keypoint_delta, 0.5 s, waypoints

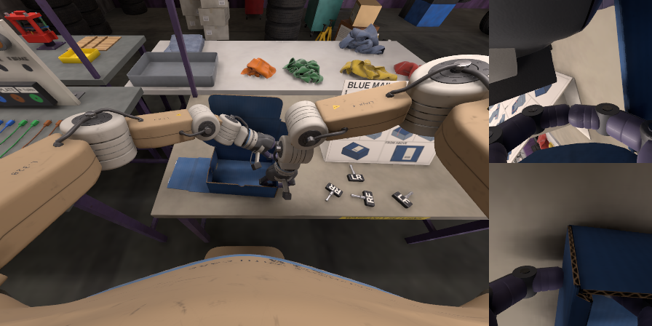R 105 529 265, -5 99 9, -100 -5 -1, 5, tips 0 -12 129, 0 9 130. L 149 444 339, 85 53 2, -52 82 23, 0, tips 0 6 128, 0 -6 131. Base. Head 0 55. Camera 552, 0 82 57, 100 0 0

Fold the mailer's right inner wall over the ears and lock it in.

R500501500495500499504501499t500511495i500477480 L495517500500502500500502500t500502501i500504498 B500500500
